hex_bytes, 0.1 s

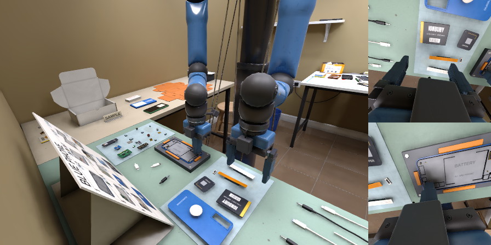R 28 414 569, 0 100 0, -70 0 71, 0. L 157 350 386, 0 100 0, -71 0 71, 94. Base. Camera 1252, -3 46 89, 100 6 0

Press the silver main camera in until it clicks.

7FD803835800800800FFE800800800800800800000800800800
